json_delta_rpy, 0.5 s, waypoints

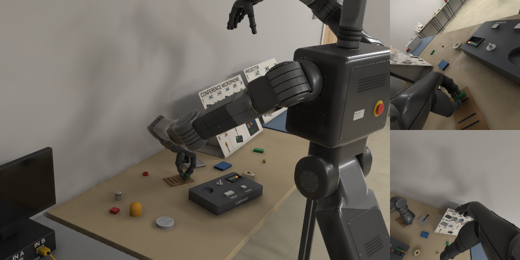R 436 -37 573, -1 0 -100, 100 0 -1, 96, tips 15 -12 123, 21 106 124, 4 106 125, -13 107 122, -28 104 102. L 512 131 27, 0 0 -100, 16 99 0, 9, tips 15 -34 124, 24 -58 125, 7 -57 125, -10 -40 63, -21 -39 56. Base. Camera -694 1148 799, 70 -62 -35, -65 -76 5

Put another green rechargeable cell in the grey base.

{"right": {"position": {"x": -0.8, "y": 0.6, "z": 0.4}, "rotation": {"roll": 0.0, "pitch": -0.1, "yaw": 0.0}}, "left": {"position": {"x": -29.8, "y": -43.8, "z": 35.2}, "rotation": {"roll": 0.3, "pitch": 0.0, "yaw": 27.7}, "grip": 0.00, "thumb": {"thumb_x": 0.8, "thumb_y": -13.2, "thumb_z": -4.3}, "index": {"index_x": -1.0, "index_y": 5.5, "index_z": -1.8}, "middle": {"middle_x": -0.9, "middle_y": 6.8, "middle_z": -3.0}, "ring": {"ring_x": 0.1, "ring_y": 0.1, "ring_z": -4.1}, "little": {"little_x": 0.1, "little_y": 0.0, "little_z": -3.4}}, "base": {"forward": 0.1, "left": 0.0, "turn_left": 0.0}}
